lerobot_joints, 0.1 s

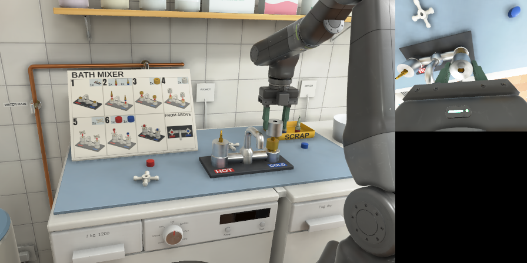R joints 34 29 83 0 69 -168, 422 -323 141, 0 0 -100, -72 -70 0, 50. Torso joints 410. Base. Camera 71 589 471, 54 -76 -36, -81 -59 3
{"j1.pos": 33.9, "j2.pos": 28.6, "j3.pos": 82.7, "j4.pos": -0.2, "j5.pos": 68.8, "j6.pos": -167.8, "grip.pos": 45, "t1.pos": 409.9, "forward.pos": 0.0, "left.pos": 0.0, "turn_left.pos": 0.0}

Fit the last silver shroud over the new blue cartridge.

{"j1.pos": 33.9, "j2.pos": 29.8, "j3.pos": 84.2, "j4.pos": -0.2, "j5.pos": 65.9, "j6.pos": -167.9, "grip.pos": 36, "t1.pos": 409.9, "forward.pos": -0.1, "left.pos": 0.2, "turn_left.pos": 0.0}
